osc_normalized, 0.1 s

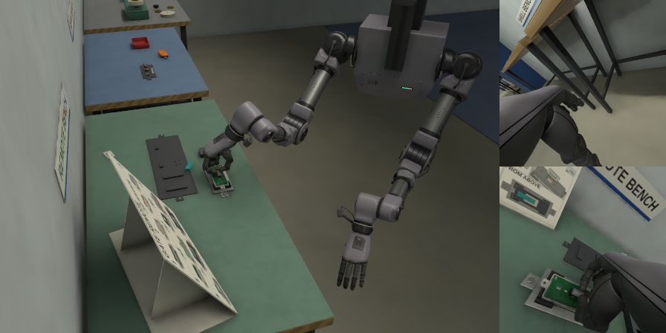R 601 -444 829, 1 0 -100, 52 -85 0, 0, tips 15 35 108, 21 54 109, 5 44 66, -12 42 59, -28 39 54. L 623 26 596, 0 0 -100, -100 -1 0, 96, tips 15 12 123, 26 -105 124, 5 -106 125, -16 -106 122, -40 -102 103. Base. Camera 1644 136 1673, -75 -33 -57, -41 91 0

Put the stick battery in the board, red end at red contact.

[0.001, 0.004, -0.009, -0.001, -0.002, -0.055, 1.00, 0.007, 0.022, -0.009, 0.000, -0.013, -0.007, 0.000, 0.000, 0.000, 0.000, 0.000, 0.000, 0.000, 0.000, 0.000, 0.000, 0.000, 0.000, 0.000, 0.000, 0.000, -1.00, 0.000, 0.000, 0.000, 0.000, 0.000, 0.000, 0.000, 0.000, 0.000, 0.000, 0.000, 0.000, 0.000, 0.000, 0.000, 0.000, 0.000, 0.000]
